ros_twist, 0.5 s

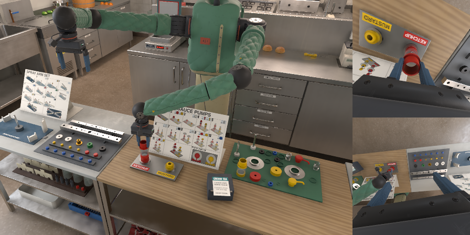R 863 -518 584, 0 0 -100, 0 -100 0, 110. L 777 -265 137, 0 0 -100, 0 -100 0, 39. Base. Camera 1820 171 1044, -81 -20 -55, -24 97 0

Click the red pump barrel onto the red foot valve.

right_twist: {linear: {x: 0.000, y: 0.000, z: 0.000}, angular: {x: 0.00, y: 0.00, z: 0.00}}
right_gripper: {position: 0.110}
left_twist: {linear: {x: 0.000, y: 0.001, z: -0.021}, angular: {x: 0.00, y: 0.00, z: 0.00}}
left_gripper: {position: 0.029}
cmd_vel: {linear: {x: 0.000, y: 0.000}, angular: {z: 0.000}}
